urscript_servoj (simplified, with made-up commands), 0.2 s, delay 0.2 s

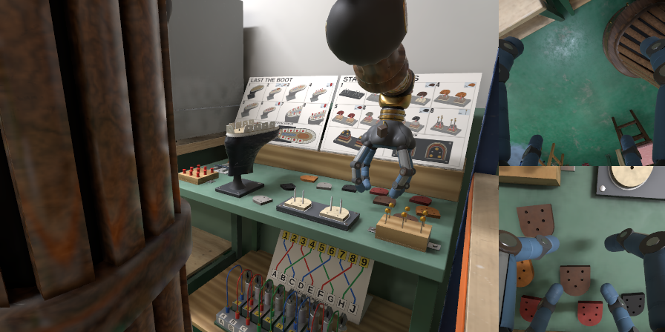R joints 55 15 -42 74 10 -98 -43, 523 -436 53, -21 6 -98, 86 48 -15, 91, tips 0 -55 179, 55 0 179, 0 55 179, -56 0 179. L joints 98 -36 -52 137 -29 -110 27, 348 352 277, 0 0 -100, 0 -100 0, 195, tips 0 110 179, 110 0 179, 0 -110 179, -110 0 179. Torso joints 651. Base. Camera -295 -320 321, 92 29 -27, 30 -96 0
right: servoj([0.9552, 0.2567, -0.7268, 1.2976, 0.1782, -1.7088, -0.7561])
right: rq_move(137)
right: set_thumb([0.000, -0.055, 0.179])
right: set_index([0.055, 0.000, 0.179])
right: set_middle([0.000, 0.055, 0.179])
right: set_ring([-0.056, 0.000, 0.179])
left: servoj([1.7071, -0.6264, -0.9006, 2.3949, -0.5047, -1.9239, 0.4676])
left: rq_move(0)
left: set_thumb([0.000, 0.110, 0.179])
left: set_index([0.110, 0.000, 0.179])
left: set_middle([0.000, -0.110, 0.179])
left: set_ring([-0.110, 0.000, 0.179])
set_torso([0.651])
set_base([0.000, 0.000, 0.0000])

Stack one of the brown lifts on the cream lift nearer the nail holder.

right: servoj([0.9529, 0.2852, -0.7208, 1.2680, 0.1934, -1.7357, -0.7747])
left: servoj([1.7082, -0.6254, -0.8999, 2.3948, -0.5033, -1.9246, 0.4665])
set_base([0.000, 0.000, -0.0001])
